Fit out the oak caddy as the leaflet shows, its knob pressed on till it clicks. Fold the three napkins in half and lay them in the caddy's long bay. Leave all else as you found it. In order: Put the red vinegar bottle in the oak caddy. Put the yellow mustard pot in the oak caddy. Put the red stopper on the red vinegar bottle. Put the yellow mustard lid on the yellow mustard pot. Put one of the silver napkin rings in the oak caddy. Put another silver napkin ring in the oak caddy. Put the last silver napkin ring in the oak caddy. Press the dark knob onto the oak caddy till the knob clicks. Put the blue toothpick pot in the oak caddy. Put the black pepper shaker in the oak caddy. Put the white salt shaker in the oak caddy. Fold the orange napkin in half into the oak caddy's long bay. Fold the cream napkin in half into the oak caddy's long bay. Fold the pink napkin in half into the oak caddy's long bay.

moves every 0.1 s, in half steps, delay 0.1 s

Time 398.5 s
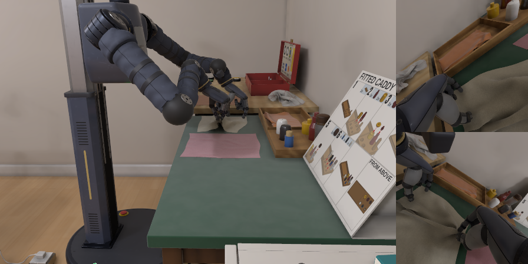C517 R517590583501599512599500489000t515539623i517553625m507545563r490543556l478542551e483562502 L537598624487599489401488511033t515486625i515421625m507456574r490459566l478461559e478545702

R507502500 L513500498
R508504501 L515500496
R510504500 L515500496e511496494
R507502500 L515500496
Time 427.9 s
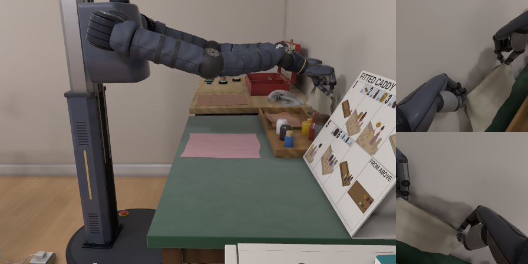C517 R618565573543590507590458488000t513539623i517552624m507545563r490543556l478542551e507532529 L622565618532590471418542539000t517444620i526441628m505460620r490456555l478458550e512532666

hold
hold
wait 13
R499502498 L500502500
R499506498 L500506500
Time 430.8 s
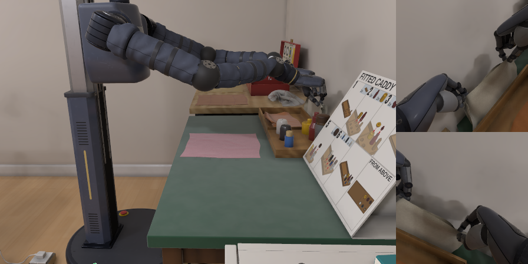C517 R608575571540591508592461491000t513539623i517552624m507545563r490543556l478542551e503540519 L613576616531591473416540537000t517444620i527441628m505460620r490456555l478458550e507539671

R470508500501498504500 L467506499501498504500t500490494i494520492m500501500e484502529
R470510500501498504500 L467506499502498503500t499496498i495516494m500497501
R470512500499498506500 L468508501502498503500t499498499i495516495m500496502
R471512501500500507500 L468510501502498506500t499497499
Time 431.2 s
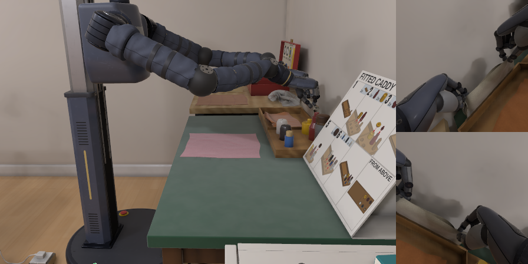C517 R602576571537592509593464493000t513539623i517552624m507545563r490543556l478542551e501543514 L606577616530592475415537536000t518445620i528442627m505460619r490456555l478458550e503540677

R473514500500500507500 L467510502
R474512502502500506500 L468512501502500506500
R472512503501498504500 L470512503502500506500
R471512501499500506500 L468512501502500506500
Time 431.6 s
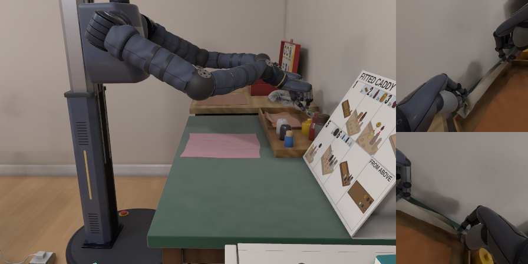C517 R596579571533594510594468493000t513539623i517552624m507545563r490543556l478542551e499546511 L600580616526594476413533536000t517445620i527443628m505460620r490456555l478458550e500542681

R472514499500500507500 L468512501502500506500
R471512501500500507500 L471512501502500506500
R471514501500500507500e494504489 L470512500502500506500
R473514500499502506500e494502489 L468512501505502506500
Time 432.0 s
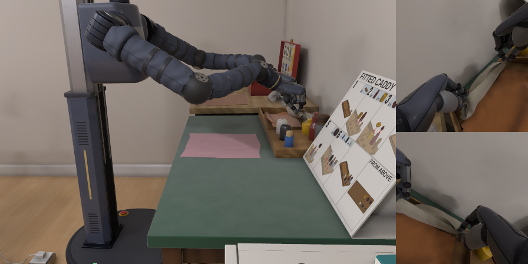C517 R589582572528595510596472493000t513539623i517552624m507545563r490543556l478542551e497548509 L593583617522595477411529536000t517446620i527443628m505460620r490456555l478458550e497544684

R473512500501502504500 L470512503505502506500
R471512501502500506500 L470514503502502506500
R471512501500500507500 L468514501500502507500
R474512502500502507500 L471512501503500508500
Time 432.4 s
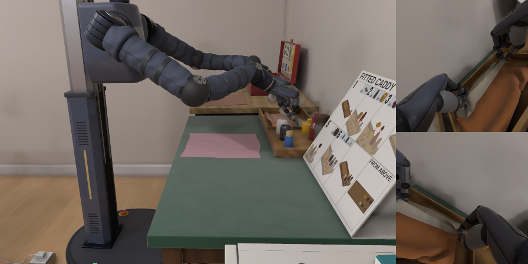C517 R583585572524596510597476492000t513539623i517552624m507545563r490543556l478542551e495550507 L586586617518596479411525538000t517445620i527443628m505460620r490456555l478458550e494544687

R474512502500502507500 L471512501503500508500
R473512500 L471512501502502506500
R477510499501500504500 L476510501502502506500
R483508500501500504500 L480508500
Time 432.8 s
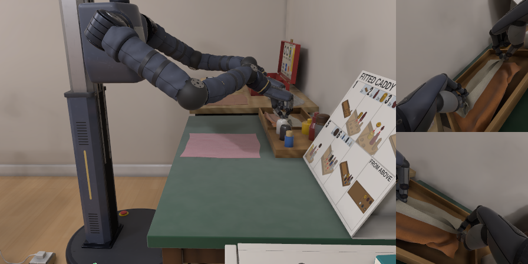C517 R577588572521597510598480491000t513539623i517552624m507545563r490543556l478542551e493552505 L580588617513597481410519539000t517445620i527443628m505460620r490456555l478458550e492545689

R488504501 L488506501502500503500
R491504502500500503500 L493504500
hold
L497500500
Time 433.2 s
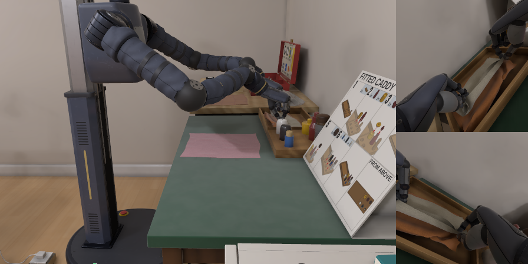C517 R575589572518598510598482491000t513539623i517552624m507545563r490543556l478542551e492553505 L577590617511598482409517539000t517445620i527443628m505460620r490456555l478458550e491545690

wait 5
L498500501
R497500500 L496500501
R494500499500498503500 L491500502501496502500
R493502500 L488498501501494504500
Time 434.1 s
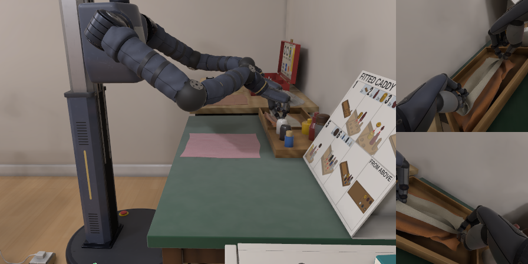C517 R575589572518598510598483491000t513539623i517552624m507545563r490543556l478542551e493553505 L577590617511598482409517539000t517445620i527443628m505460620r490456555l478458550e491545690

R490500500501498504500 L486498501501492504500
R487502502501496504500 L481500501502492503500
R487502502501496504500 L480500503502492503500
R487502500499496506500 L481498501501492504500
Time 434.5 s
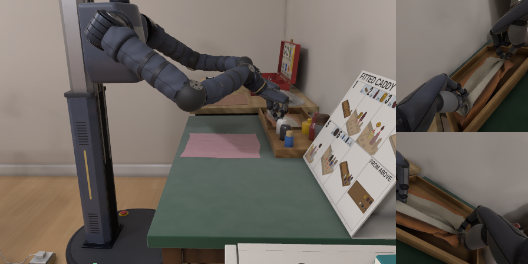C517 R572589573515598511599485493000t513539623i517552624m507545563r490543556l478542551e492553504 L573590618509598484407514534000t517446620i527443628m505460620r490456555l478458550e489546691

R490502500499496506500 L483500500502492506500
R491502502 L486500501501494504500
R493500500501498502500 L490500500501496502500
R496500501 L494500502501498502500e502494503
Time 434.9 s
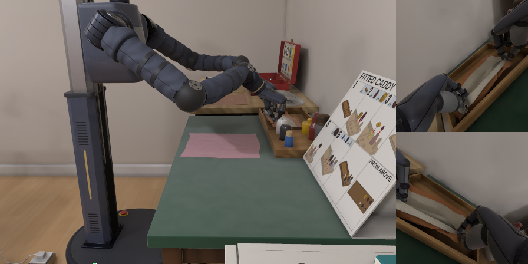C517 R570590573512599511599489496000t513539623i517552624m507545563r490543556l478542551e492553503 L570589618507599485405511529000t517446620i527443627m505460620r490456555l478458550e488546692

hold
hold
hold
Rt505522491i504480490l500500501 Lt499499499i495512496m500495503r500501501l500500501
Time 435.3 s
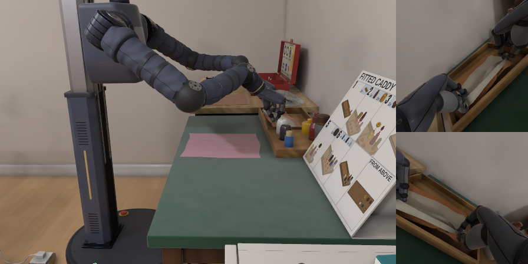C517 R570590573511599512599489496000t513539623i517552624m507545563r490543556l478542551e492553503 L569590618506599485405510528000t517446620i527443627m505460620r490456555l478458550e489546692

Rt503507497i501495497m500499505r500498503 Lt499512503i497502498m501484505r500500503
Rt502489501i499513501m500499509r500498507l501499504 Lt498527504i498488499m501473505r500502508l501502505
Rt502483501i498519501m500499506r500498508l501498505 Lt499529504i499485499m501475505r500502506l501503508
Rt502480501i498521501 Lt496534504i499486499m501471506
Rt500489501i499511501m499500502r500499503 Lt498516501i499494499m501487502r500500502
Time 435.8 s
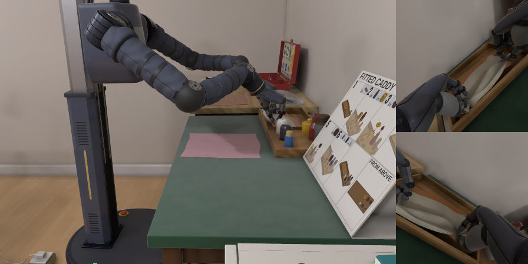C517 R570590573511599512599489496006t515532624i516562625m507544570r490541562l479541555e492553503 L569590618506599485405510528013t517464623i525434627m506439624r490459562l479460555e489546692

Rt500497500i500503500r500500502l500500502 Lt499508501i499499499m500495501r500500502
Ri500499500m500500504 Lt499505501r500500502
Rm500500502r500500501l500500502 Lt500505501
Rm500500502 L497504500r500501501
R500498500i500499500 Lr500501501
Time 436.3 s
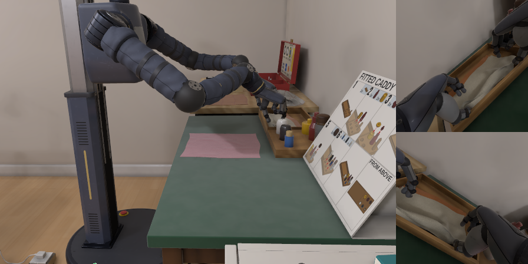C517 R570590573511599512599489496021t515522624i515572625m506543574r490540566l478540558e492553503 L569589618507599485405511528034t515476624i524428625m506428626r490459565l479461559e489545692

L497502500
Rl501499501 Lt500505501r500500501
R500498500
Lt500505500
R500498500
R500498500 L498500501
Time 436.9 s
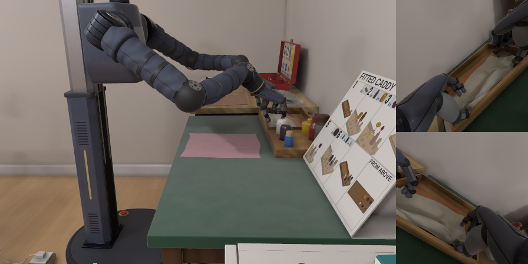C517 R570589573511599512599489496021t515522624i515572625m506543574r490540566l479539560e492553503 L569589618506599485405510528035t515478624i524428625m506428626r490460566l479461559e489545692

hold
R500498500
hold
Lt500500501
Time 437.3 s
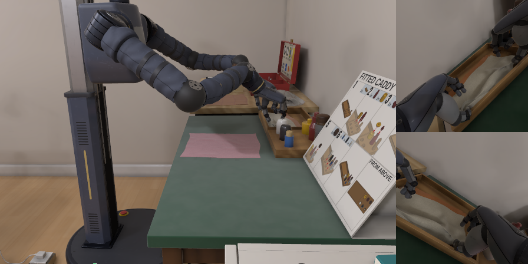C517 R570589573511599512599489496021t515522624i515572625m506543574r490540566l479539560e492553503 L569589618506599485405510528039t515481624i524428625m506428626r490460566l479461559e489545692

hold
Lt500498501
Lt500498500
Lt500497500
Lt500497499
Lt500497499
R500498500 L502500499t500497499
R500496500 L499496498
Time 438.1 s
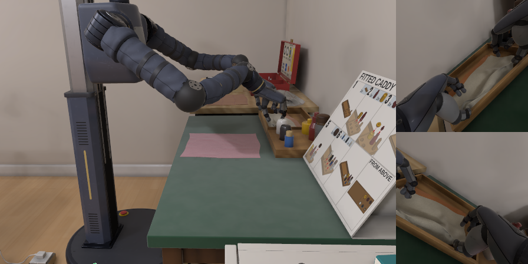C517 R570589573511599512599489496021t515522624i515572625m506543574r490540566l479539560e492553503 L569589618506599485405510528036t515479625i524428625m506428626r490460566l479461559e489545692

R497490500 L497490500
R497484500e506488495 L497484500
R496478501 L497478500500498500500
R494472499500500503500 L496472501500496500500
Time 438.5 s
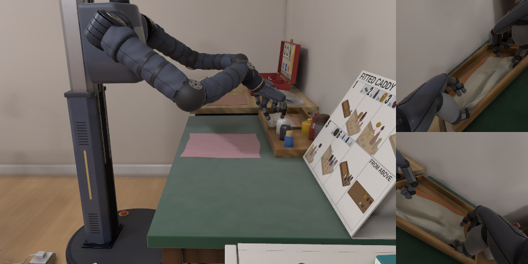C517 R569587573511599512599489496021t515522624i515572625m506543574r490540566l479539560e492552502 L568587618506599485405510528035t515477624i524428625m506428626r490460566l479461559e489545693

R489468498 L494468502501494502500
R486462498500500503500 L491464502501490502500
R483464498500500503500 L490464500501486502500
R483468498501502504500 L491466502500486503500
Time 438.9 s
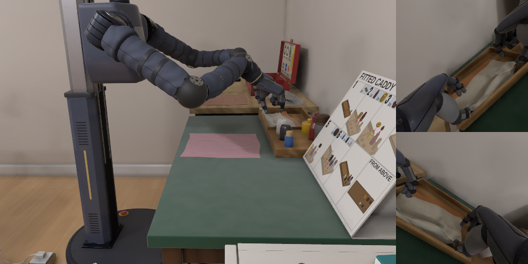C517 R567580573510599512599491496021t515522624i515572625m506543574r490540566l479539560e494549501 L567580618506599486403510523035t515477624i524428625m506428626r490460566l479461559e489543693

R486472498 L493472500501490504500
R490476500 L494478502502492503500
R493484500500500503500 L494484499501494502500
R496490501 L497488500500496500500
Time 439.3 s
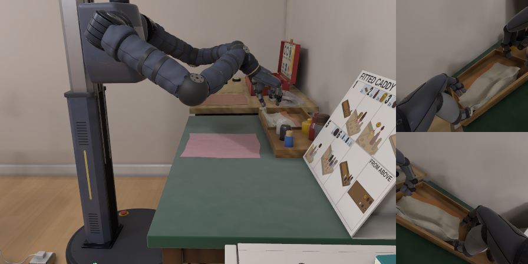C517 R564574573508599512600492495021t515522624i515572625m506543574r490540566l479539560e494547500 L566574619506599487401508515035t515477624i524428625m506428626r490460566l479461559e491542693

R496494501
L500498500
R500500500
hold
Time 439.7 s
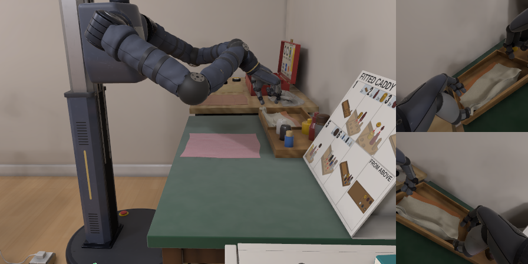C517 R563573573507599512600493495021t515522624i515572625m506543574r490540566l479539560e495547500 L565573619506599487401508513035t515477624i524428625m506428626r490460566l479461559e491541693

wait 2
L500500500500500503500t500496500i500505500m500506500
L503502500
L507506502499498506500t500496500i500505500m500506500
L511510504500496510500t500496500i500505500m500504500
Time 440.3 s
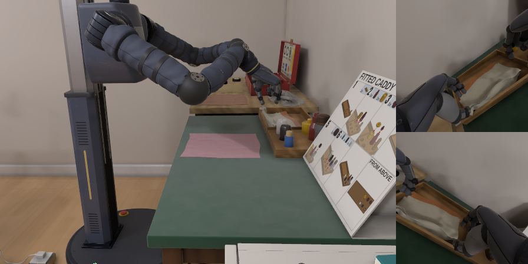C517 R563573573507599512600493495021t515522624i515572625m506543574r490540566l479539560e495547500 L565573619505599487401506513028t515475624i524432625m506432626r490460566l479461559e491541693

L515512506501496514500
L517516510500496517500t500501500i500501500
L518518511499496518500t500493498i499504499m500505498r500500499
L520516510499496518500t500498500i500501500m500501500r500500499
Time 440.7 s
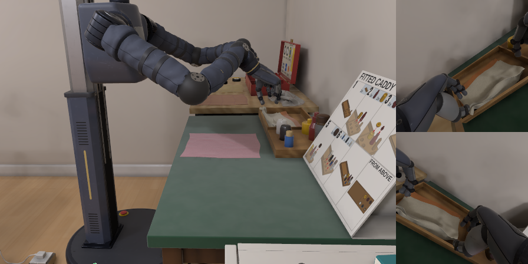C517 R563573573507599512600493495021t515522624i515572625m506543574r490540566l479539560e495547500 L568576620495599487401496511021t515472624i524436625m506436626r490460566l479461559e494541690

L521518512499496518500t500495499i499503499m500503499
L520518510499496518500t501490497i499506498m500504498r500500497l500499498
L520518510500496520500t500501501i500499500m500498500r500500501l500500501
L520518510500496520500
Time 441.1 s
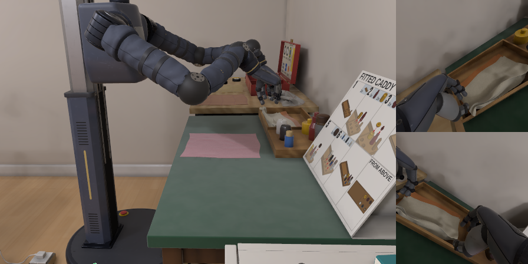C517 R563573573507599512600493495021t515522624i515572625m506543574r490540566l479539560e495547500 L572580622482597485402483508011t516466623i523440624m506440624r490460565l479461559e498540686

L520520510499496518500
L517520510500496517500
L513522508501498512500
L511524504500498507500
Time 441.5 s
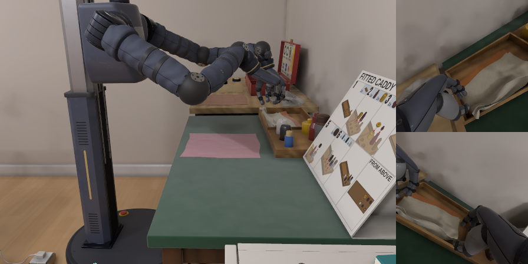C517 R563573573507599512600493495021t515522624i515572625m506543574r490540566l479539560e495547500 L575584624468593484405468505017t515469624i524437625m506437625r490460566l478461560e502540680

L508526504
L505524504
L501522502e498502501
L500518500
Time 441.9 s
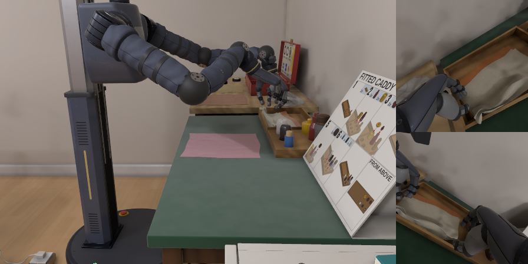C517 R563573573507599512600493495021t515522624i515572625m506543574r490540566l479539560e495547500 L577589625465592484406465504017t515469624i524437625m506437625r490460566l478461560e503541677

L501510502
L500506500
L500502500
hold
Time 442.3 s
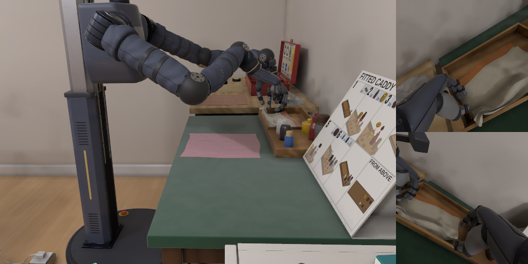C517 R563573573507599512600493495021t515522624i515572625m506543574r490540566l479539560e495547500 L577592626465592484406465504017t515469624i524437625m506437625r490460566l478461560e503541677

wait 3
L500502500500500497500
L497506500500500493500
L496508501499500488500
L496508501499500486500
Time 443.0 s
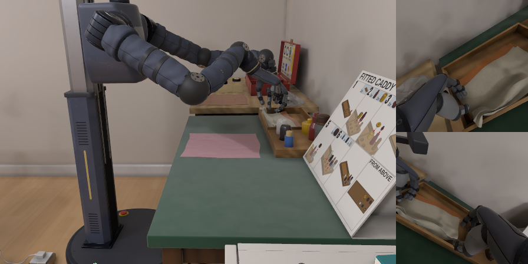C517 R563573573507599512600493495021t515522624i515572625m506543574r490540566l479539560e495547500 L577592625467593484405468504017t515469624i524437625m506437625r490460566l478461560e502542678

L497504500499500486500
L497504500499500488500
L500502500498500491500
hold
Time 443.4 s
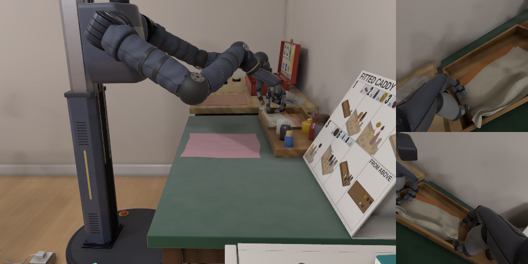C517 R563573573507599512600493495021t515522624i515572625m506543574r490540566l479539560e495547500 L577594626477596484403477504017t515469625i524437625m506437625r490460566l478461560e499544682

L498502501
hold
L500502500
L500502500
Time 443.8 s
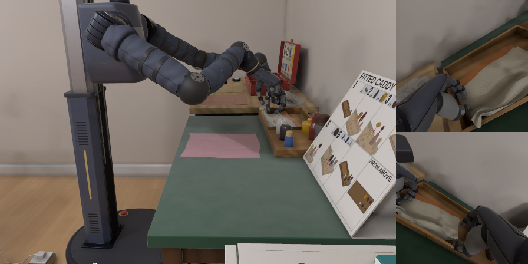C517 R563573573507599512600493495021t515522624i515572625m506543574r490540566l479539560e495547500 L577594626479596483402479505017t515469625i524437625m506437625r490460566l478461560e498544682

hold
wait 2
L500500500
L502500499
hold
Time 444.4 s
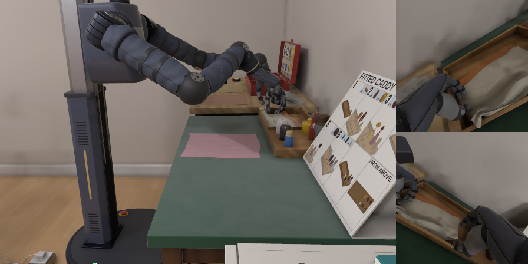C517 R563573573507599512600493495021t515522624i515572625m506543574r490540566l479539560e495547500 L577595626478596483402479505017t515469625i524437625m506437625r490460566l478461560e498544682

L504500499
L506500498
L506500498
L506502498
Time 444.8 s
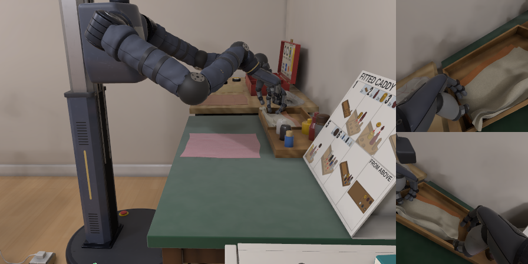C517 R563573573507599512600493495021t515522624i515572625m506543574r490540566l479539560e495547500 L578595625478596483402479505017t515469625i524437625m506437625r490460566l478461560e498544681

L507502500
L509500498
L509500498
L506502498
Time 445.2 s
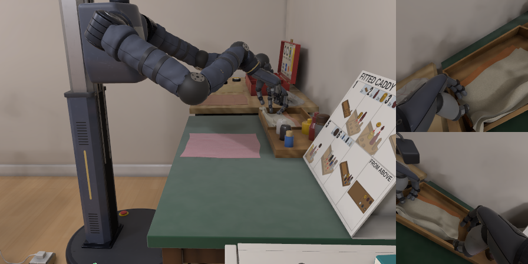C517 R563573573507599512600493495021t515522624i515572625m506543574r490540566l479539560e495547500 L580595625478596483402479505017t515469625i524437625m506437625r490460566l478461560e499544680

L504502499
L504502499
hold
Lm500499501
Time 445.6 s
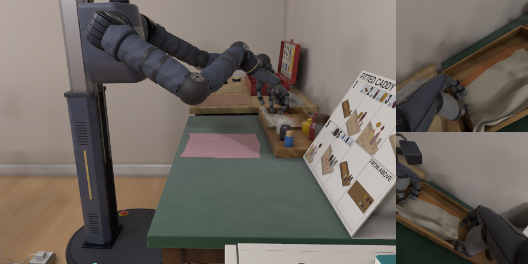C517 R563573573507599512600493495021t515522624i515572625m506543574r490540566l479539560e495547500 L581595625478596483402479505017t515469625i524437625m506438624r490460566l478461560e500544679

L500502500
Lm501498502
L500504500
Lm501497502
hold
Lm500496502
Lm500495502
hold
Lm500494502
hold
L502504499m500494502
Lm500494502
L502504496
L504504495m500494502
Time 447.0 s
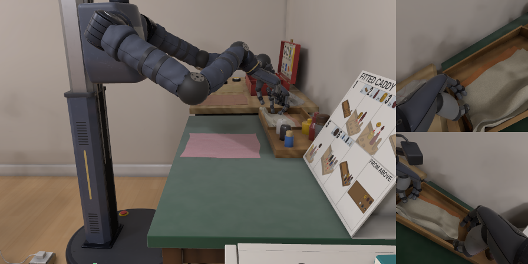C517 R563573573507599512600493495021t515522624i515572625m506543574r490540566l479539560e495547500 L581595625479596483402479505017t515469625i524437625m506438625r490460566l478461560e500544679

L505504494m500494502
L505504494m500494502
L505504494
L505504494m501494502
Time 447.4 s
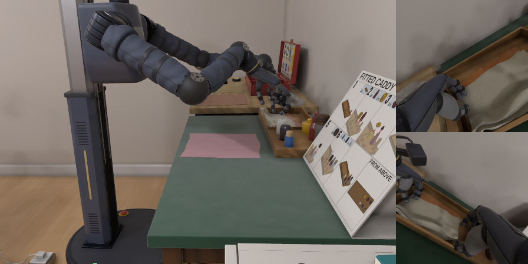C517 R563573573507599512600493495021t515522624i515572625m506543574r490540566l479539560e495547500 L582595624479596483402479505017t515469625i524437625m506437625r490460566l478461560e501544677

L502502493
L501502494
L500504497
L502504499
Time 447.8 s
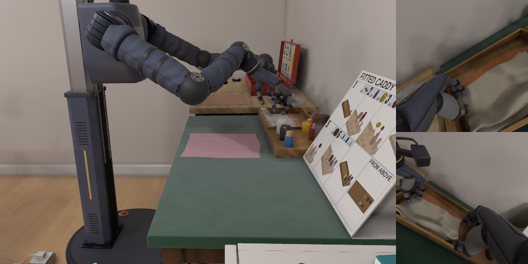C517 R563573573507599512600493495021t515522624i515572625m506543574r490540566l479539560e495547500 L583595622479596483402479505018t515469625i524437625m507435625r490460566l478461560e502544676

Lm500497502
hold
hold
L500500500m500497502
L497500500
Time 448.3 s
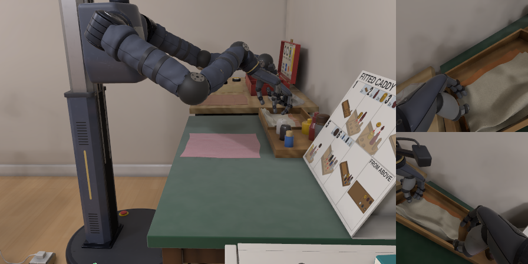C517 R563573573507599512600493495021t515522624i515572625m506543574r490540566l479539560e495547500 L583595622479596483402479505018t515469625i524437625m506436626r490460566l478461560e502544676

L497494500m500498501
L498490501m500499500
L497486502501500502500
L494484505m500502499
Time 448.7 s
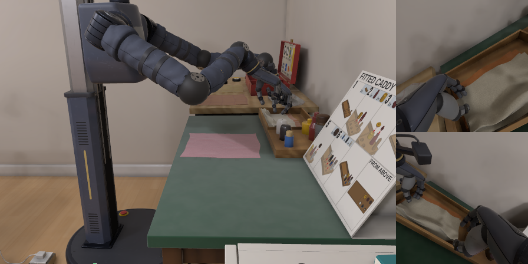C517 R563573573507599512600493495021t515522624i515572625m506543574r490540566l479539560e495547500 L583594622479596483402479505019t515469625i524437625m506434627r490460566l478461560e502543676

L489488506504502502500m500503499
L486494508505502504500
L484498509506502505500
L484498509505502504500
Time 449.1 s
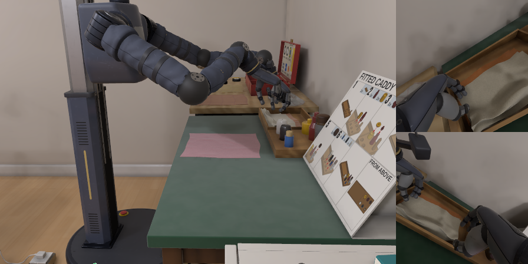C517 R563573573507599512600493495021t515522624i515572625m506543574r490540566l479539560e495547500 L581592624477596486403477505018t515469625i524437625m506436626r490460566l478461560e502542678

L484498509505502504500
L486500508505500504500
L491500504504500502500
L495500504
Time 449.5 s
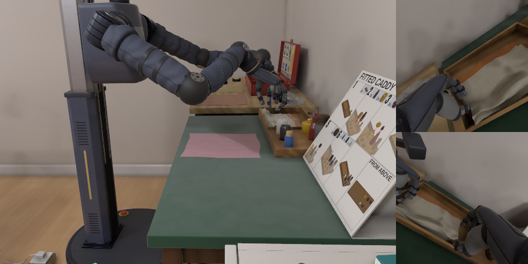C517 R563573573507599512600493495021t515522624i515572625m506543574r490540566l479539560e495547500 L577591626474596490403474505018t515469625i524437625m506437626r490460566l478461560e501542679

hold
hold
hold
Li497513496
Li498513495
